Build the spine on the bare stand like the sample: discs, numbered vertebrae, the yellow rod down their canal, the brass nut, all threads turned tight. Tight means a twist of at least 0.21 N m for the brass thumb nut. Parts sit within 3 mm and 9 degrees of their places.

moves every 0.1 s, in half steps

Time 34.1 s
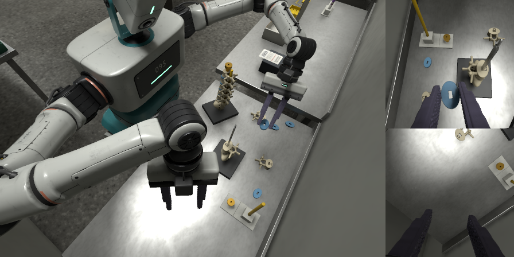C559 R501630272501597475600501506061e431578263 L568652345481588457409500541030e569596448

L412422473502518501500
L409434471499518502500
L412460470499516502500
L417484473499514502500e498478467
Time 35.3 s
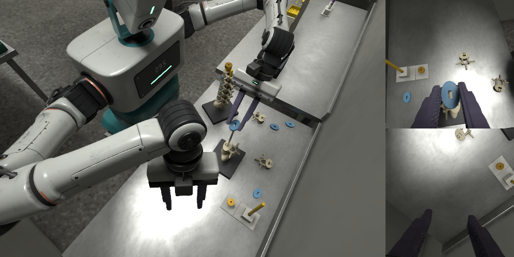C559 R501630272501597475600501506061e431578263 L539640335473588462418500557030e568587436

L517510523
L513512518500498500500
L505512507
L500516500
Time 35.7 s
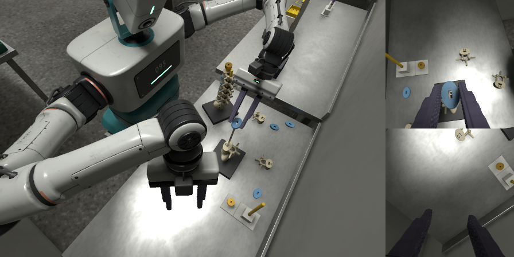C559 R501630272501597475600501506061e431578263 L542643339473588461417500556030e568589440

L500520500
L500524500
L500528500e502504501
L500534500
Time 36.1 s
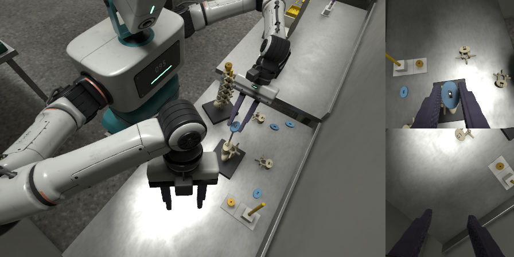C559 R501630272501597475600501506061e431578263 L542648339473588461417500556030e569591439

L500540500
L500560500
L500576500
L500584500e506530497
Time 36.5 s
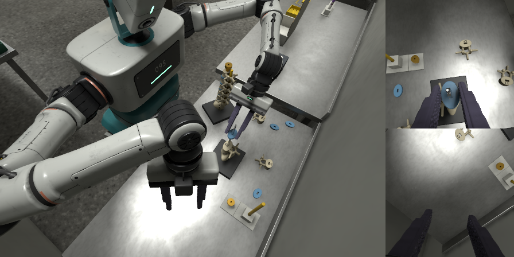C559 R501630272501597475600501506061e431578263 L542661339473588461417500556030e570596439

L500586500e506528494
L500586500e507532492
L500580500e506532489
L500554500
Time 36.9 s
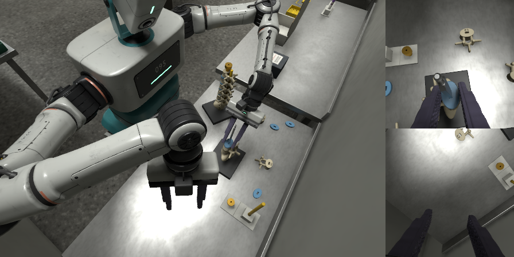C559 R501630272501597475600501506061e431578263 L542682339473588462417499556030e572603437

L500526500
L500508500
hold
L502500501
hold
L500500500500500500510
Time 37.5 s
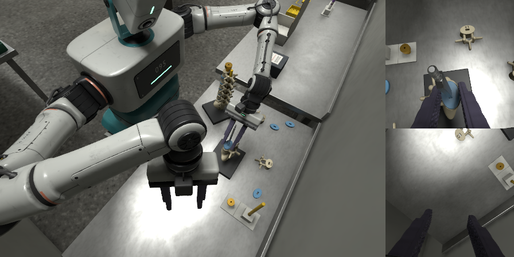C559 R501630272501597475600501506061e431578263 L542684339473588461417500556030e572605437

hold
hold
hold
hold
hold
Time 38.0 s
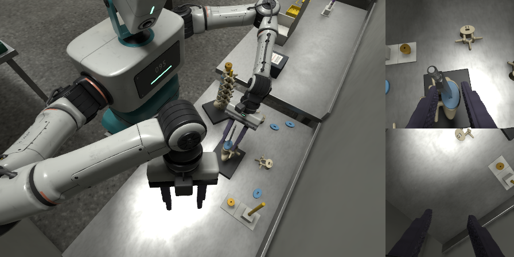C559 R501630272501597475600501506061e431578263 L542684339473588461417500556040e572605437

L501496503
L508476511
L515454522501498498500
L530438537506488497500
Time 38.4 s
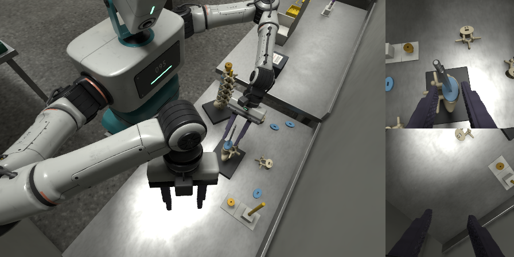C559 R501630272501597476600501506061e431578263 L544677342475589462416500555040e571603440

L548438549514476492538
L570462563525460488500e486454531
L590492574534448489500e487456520
L598512579537442491500
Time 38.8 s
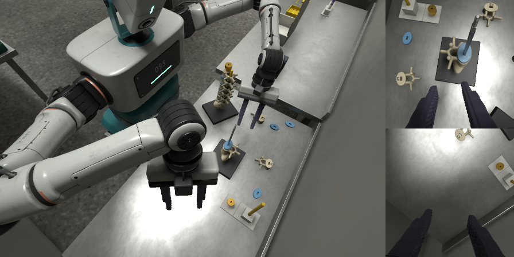C559 R500630272501597475600500506061e431578263 L561670357493596475403500525049e568594448

L599524581540442494500
L597532580540442497500
L593536580540442501500e506496469
L586546576540442506500e509504459
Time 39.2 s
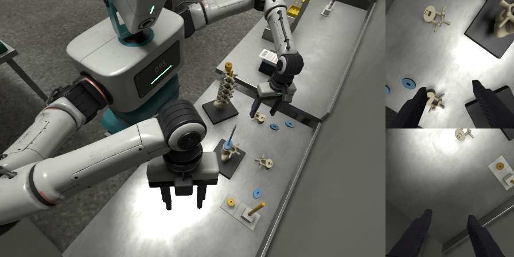C559 R501630272501597475600500506061e431578263 L582677375498600503402499480078e568592445

L578556570538442509500e513520448
L564572562538442514500
L551582553534444516500
L536584538527450517500
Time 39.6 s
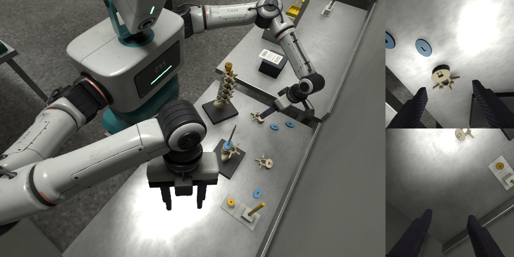C559 R501630272501597475600500506061e431578263 L596693387480595525420499440078e571601432

L526576528523458517500
L517562518517468514500
L512546511511476508500
L508524507505488503500
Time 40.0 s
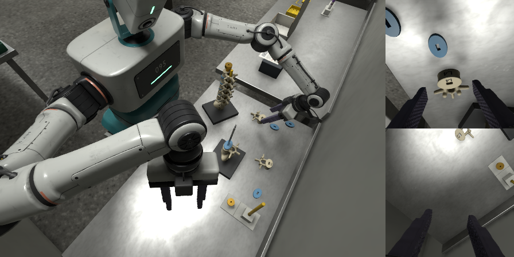C559 R501630272501597475600501506061e431578263 L599705391464588530436500423078e571617418

L504508502502496501500
hold
hold
L491526509
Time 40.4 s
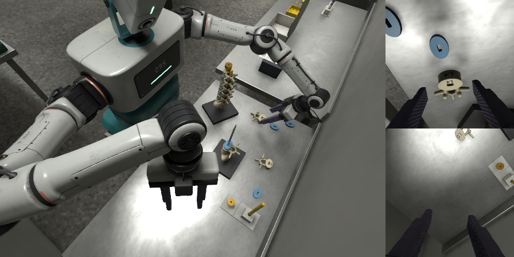C559 R501630272501597475600501506061e431578263 L599706391464588530437500422078e571618416

L481550515498498499500
L482550513
L488534509500498500466
L493518505
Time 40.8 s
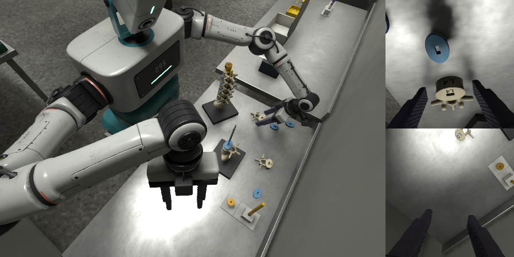C559 R501630272501597475600501506061e431578263 L595715394463588529438500422078e571622420

L499508502
L500502500
hold
hold
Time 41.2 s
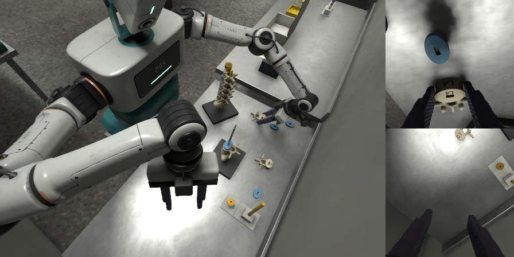C559 R501630272501597475600501506061e431578263 L595716394463588529438500421049e571623420

hold
hold
L500500500500500500493
L500500500500500500504
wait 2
L500472500500504500500
L502442496500512500500
L504422480500538500500
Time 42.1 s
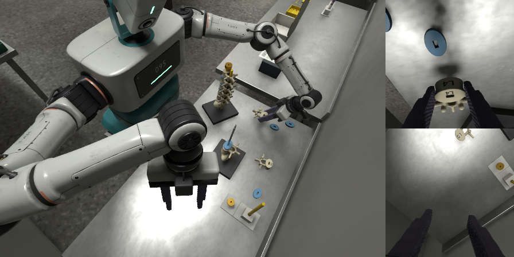C559 R501630272501597475600501506061e431578263 L596708393466589531432500427049e571618422

L506414460500564500500
L511410442503580499500
L512410432503586499500e486444442
L513412423500588500500e483442443
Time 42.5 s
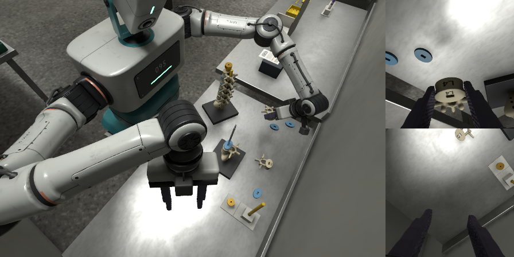C559 R501630272501597475600501506061e431578263 L598688380491588546402501480049e570607413

L514416419500586500500e479446450
L510416419500586500500e479446459
L503414420500588500500e480444473
L488412421500588500500e481440489
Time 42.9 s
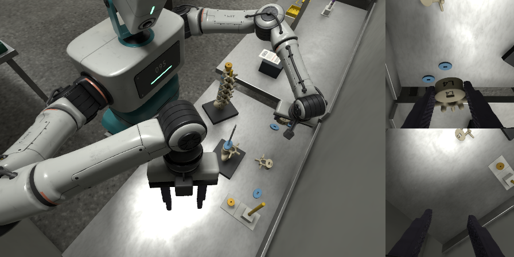C559 R501630272501597475600501506061e431578263 L599669362522588541411500546049e565594404

L472414426500586500500e482438504
L453416436500586500500e483436518
L437420448502586501500e485438533
L424426456502586501500
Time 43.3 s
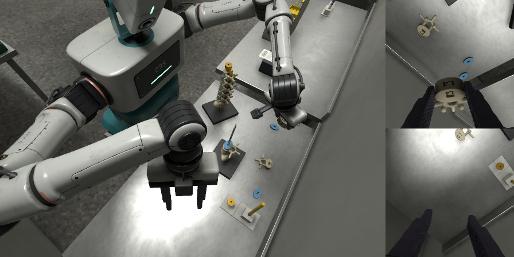C559 R501630272501597476600501506061e431578263 L587650348544588519460500592049e561580408

L412432461501586503500
L405444466501586503500
L397458471501584503500e495474543
L401478478501576503500e497484535
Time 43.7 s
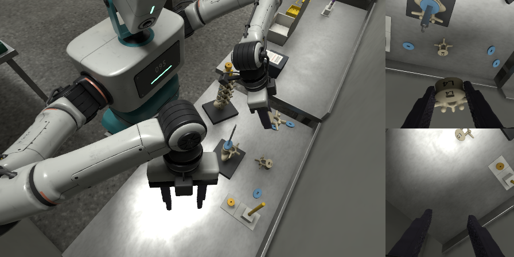C559 R501630272501597476600501506061e431578263 L566639341547588489524500597049e560572418

L408496484501564503500e502496526
L426506489499550502500
L447508494499538502500
L471506498501520503500
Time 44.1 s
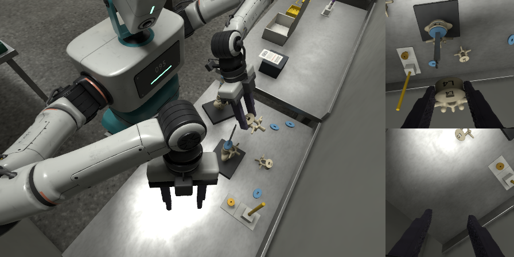C559 R501630272501597476600501506061e431578263 L551639339539588473556500583049e560572423

L491502500502506501500
hold
hold
L481504501499498502500
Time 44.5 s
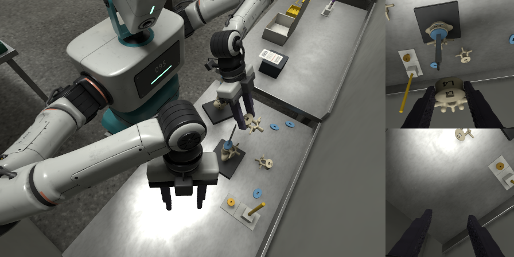C559 R501630272501597476600501506061e431578263 L551639339539588473557500582049e561572423

L464508503
L467508502
L477506501
L488506500
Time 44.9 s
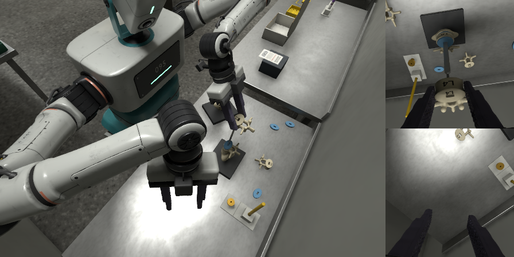C559 R501630272501597475600501506061e431578263 L544641340539588473557500582049e559571420

L497510501
L500516500
L500520500
L500524500
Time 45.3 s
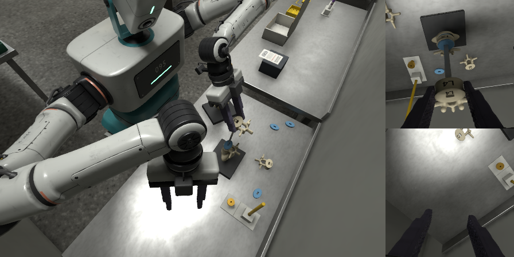C559 R501630272501597475600501506061e431578263 L544645340539588473557500582049e560572419

L500528500e500504491
L500534500
L500538500
L500556500
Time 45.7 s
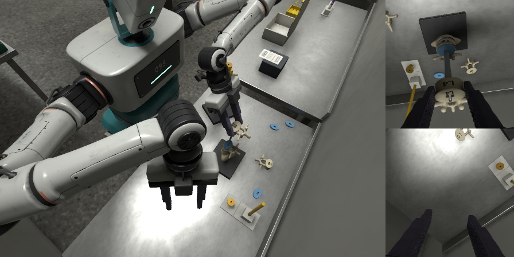C559 R501630272501597475600501506061e431578263 L544653340539588473557500582049e561575417

L500572500
L500578500
L500578500
L500578500e506536472
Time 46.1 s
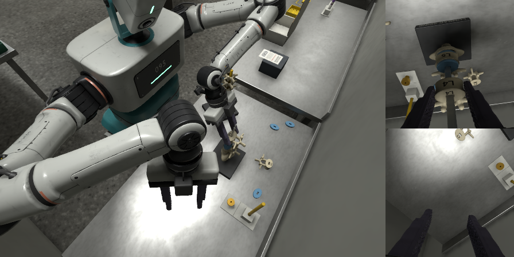C559 R501630272501597475600501506061e431578263 L544671340539588473557500582049e564583411

L500574500
L500552500
L500526500
L500508500
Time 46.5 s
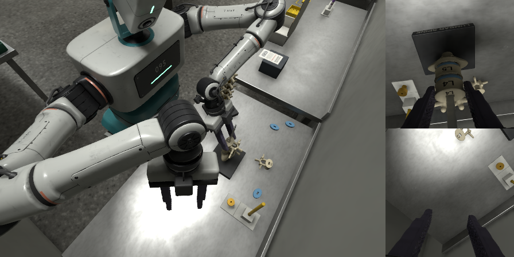C559 R501630272501597475600501506061e431578263 L544680340539588473557500582049e565589407

hold
hold
L500502500500500500516
hold
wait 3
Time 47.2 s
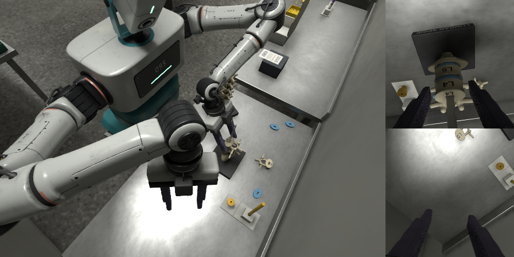C559 R501630272501597476600501506061e431578263 L544681340539588473557500582065e565589407

hold
R509510505501508498512 L494486503
R526528512504524500500 L485464510
R542546518509540500500 L478442520
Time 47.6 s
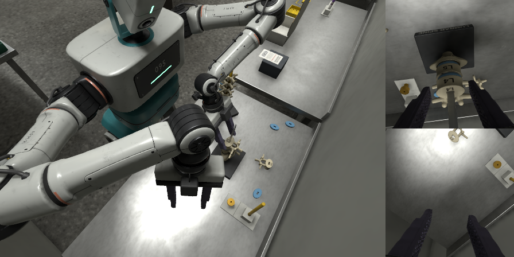C559 R503633273499597477600500497061e434578263 L542677341539588473557500582065e564587408

R556562526513554498500 L476424532503498504500
R565572531514562496500 L486416547506498506500
R572578535513568493500 L508418566507500508500
R577580538512570491500e568524517 L525422580506500510500
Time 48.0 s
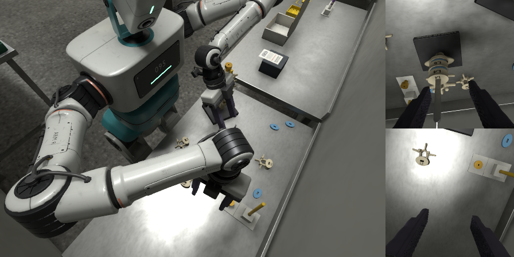C559 R519651281493599490585501447073e450582265 L541657353535591476556500583065e564578421

R580580537511570488500e561526517 L537428586506500510500e496490637
R581580535511572488500 L542432586509500509500
R582580533510572485500 L544434586509500509500
R583580532507572483500 L545438588509500509500
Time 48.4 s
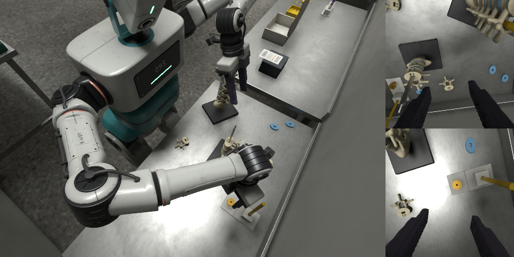C559 R537669288499600500544501410073e464590269 L550642372528594480557500582065e562579451

R583580532505572482500 L546438591509500509500
R583580532503570481500 L548442592509498509500
R585580528501570482500 L550452593508498511500e469536579
R583578527498572483500 L549468590507500508500
